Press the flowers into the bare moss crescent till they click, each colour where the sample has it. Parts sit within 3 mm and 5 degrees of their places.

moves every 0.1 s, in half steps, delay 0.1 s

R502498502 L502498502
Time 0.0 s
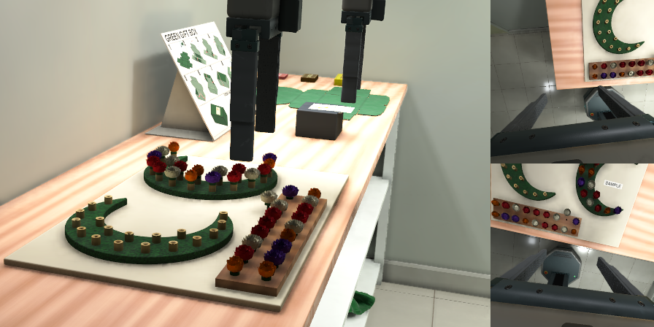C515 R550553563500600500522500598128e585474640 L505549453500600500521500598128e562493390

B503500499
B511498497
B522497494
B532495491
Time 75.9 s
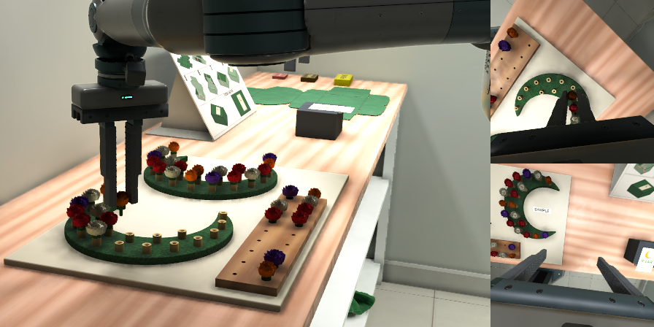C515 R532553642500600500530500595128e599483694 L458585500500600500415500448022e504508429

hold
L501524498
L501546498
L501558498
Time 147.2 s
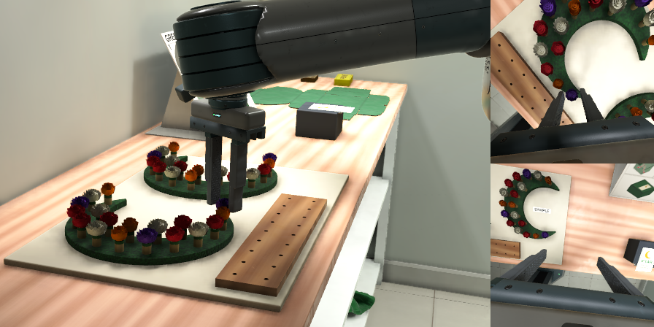C515 R532553642500600500530500595128e599482694 L496599537500600500426500568040e496521452

L501496498
L501478498
L501458498
L506430490
L509410479e499444480
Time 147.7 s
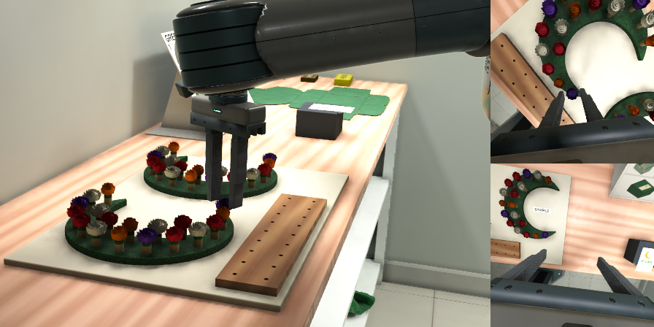C515 R532553642500600500530500595128e599483694 L496596537500600500426500568040e496519452

L516398459
L523396438
L530404418
L536412406
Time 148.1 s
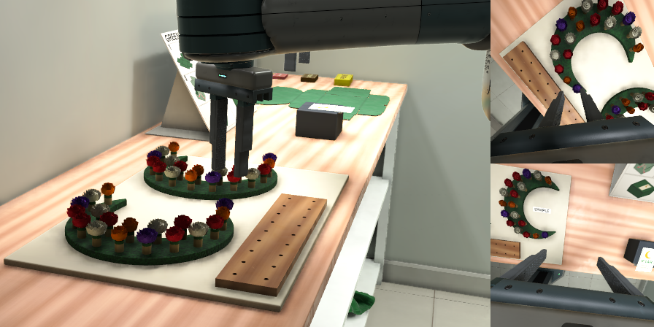C515 R532553642500600500530500595128e599483694 L498580531500600500426500567040e497510446

L539426401
L537436404
L532450415
L526462431
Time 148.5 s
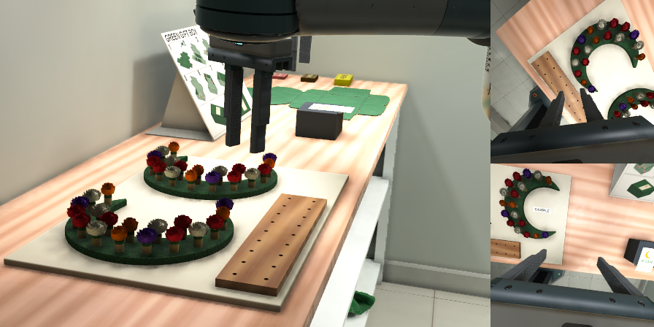C515 R532553642500600500530500595128e599483694 L504566515499600501426499567040e504502430

L518478458
L509488479
hold
hold
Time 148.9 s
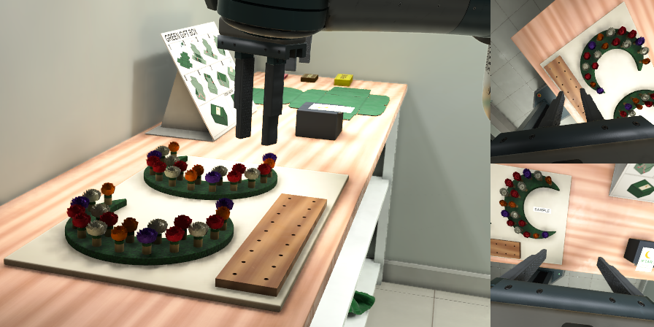C515 R532552642500600500530500595128e599483694 L507561506500600500426499568040e509500421

hold
hold
hold
hold
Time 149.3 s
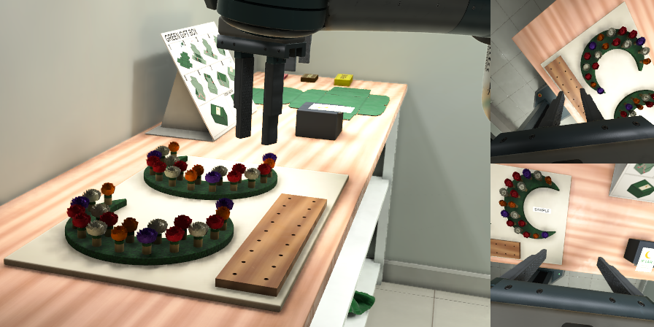C515 R532553642500600500530500595128e599483694 L507561506500600500426500567040e509500421

L502500500
hold
hold
hold
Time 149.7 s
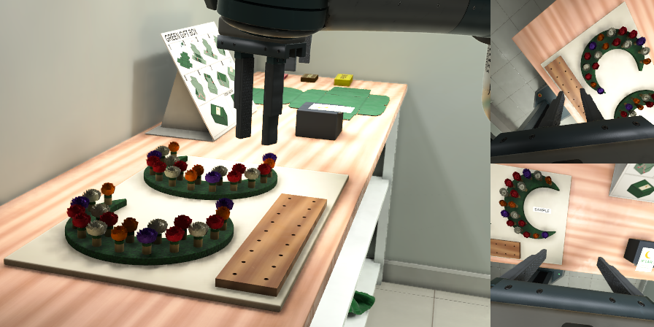C515 R532553642500600500530500595128e599483694 L507561506500600500426500567040e509500421

hold
hold
hold
hold
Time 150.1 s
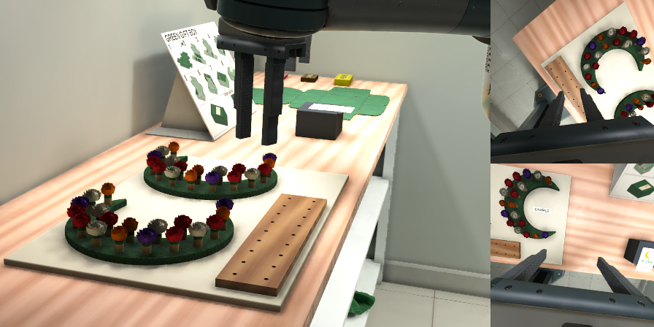C515 R532553642500600500530500595128e599483694 L507561506500600500426500567040e509500421

done
